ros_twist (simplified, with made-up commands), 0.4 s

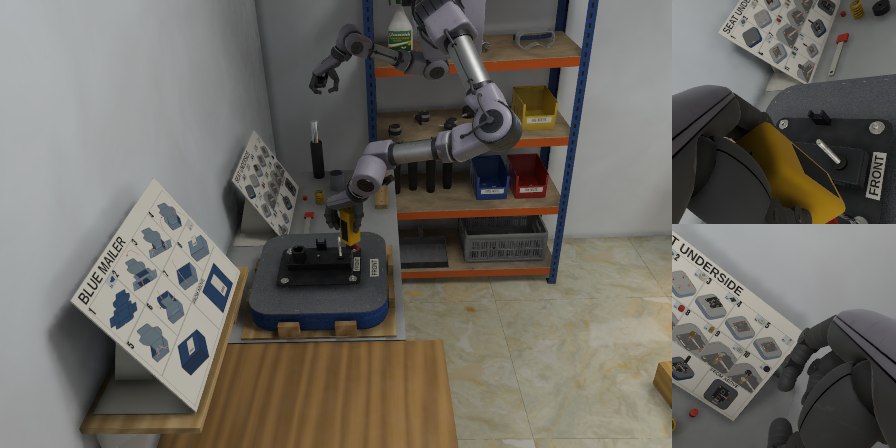R 389 -331 417, 0 0 -100, 100 1 0, 11, tips 15 28 108, 22 64 110, 5 43 74, -11 40 66, -27 38 59. L 291 363 282, 0 0 -100, -69 72 0, 36, tips 15 -22 124, 23 -73 125, 5 -73 125, -12 -66 122, -32 -67 109. Base. Camera 201 1747 1143, 8 -85 -52, -100 -5 -7

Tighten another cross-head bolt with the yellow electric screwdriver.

right_twist: {linear: {x: 0.000, y: 0.000, z: 0.000}, angular: {x: 0.00, y: 0.00, z: 0.00}}
right_gripper: {position: 0.011}
right_thumb: {thumb_x: 0.000, thumb_y: 0.000, thumb_z: 0.000}
right_index: {index_x: 0.000, index_y: 0.000, index_z: 0.000}
right_middle: {middle_x: 0.000, middle_y: 0.000, middle_z: 0.000}
right_ring: {ring_x: 0.000, ring_y: 0.000, ring_z: 0.000}
right_little: {little_x: 0.000, little_y: 0.000, little_z: 0.000}
left_twist: {linear: {x: -0.001, y: 0.004, z: -0.008}, angular: {x: 0.00, y: 0.00, z: 0.00}}
left_gripper: {position: 0.020}
left_thumb: {thumb_x: 0.000, thumb_y: 0.000, thumb_z: 0.000}
left_index: {index_x: 0.000, index_y: 0.000, index_z: 0.000}
left_middle: {middle_x: 0.000, middle_y: 0.000, middle_z: 0.000}
left_ring: {ring_x: 0.000, ring_y: 0.000, ring_z: 0.000}
left_little: {little_x: 0.000, little_y: 0.000, little_z: 0.000}
cmd_vel: {linear: {x: 0.000, y: 0.000}, angular: {z: 0.000}}
